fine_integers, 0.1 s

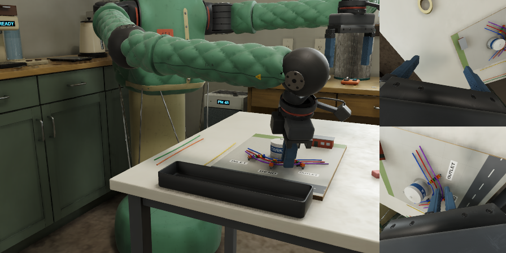R 997 -45 775, -33 14 -93, 86 -37 -36, 11. L 856 233 960, 0 0 -100, 0 -100 0, 110. Camera 1622 -516 1048, -90 35 -25, 37 93 -1
99724,-4480,77536,-23555,-15580,2926,1099,85627,23295,96011,-31404,-1,29,11000

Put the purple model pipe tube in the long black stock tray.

99439,-4317,76817,-23537,-15584,2875,1099,85636,23286,96004,-31397,-5,13,11000
